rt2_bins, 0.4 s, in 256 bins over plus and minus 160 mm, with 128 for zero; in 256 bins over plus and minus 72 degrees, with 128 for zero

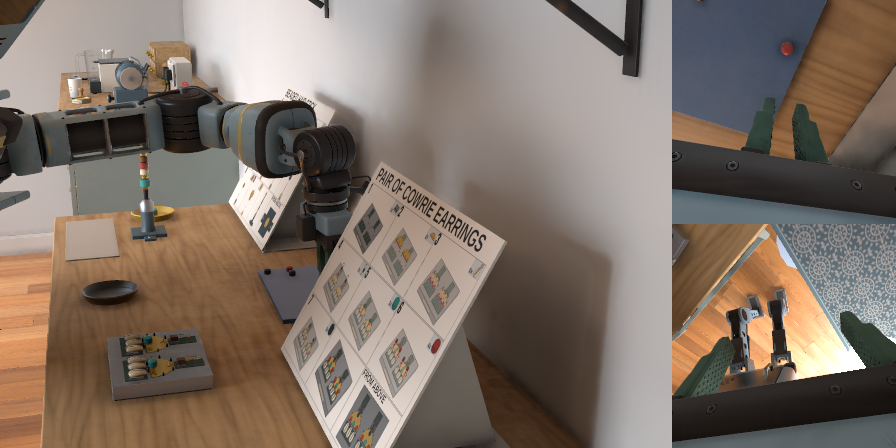R 289 -198 252, 0 0 -100, 0 -100 0, 110. L 615 314 58, 2 2 -100, 59 -81 0, 20. Base. Camera 983 -1059 530, -24 94 -26, 97 25 -2

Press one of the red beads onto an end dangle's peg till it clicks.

0 128 128 128 128 128 128 0 158 157 113 126 130 129 209 128 128 128
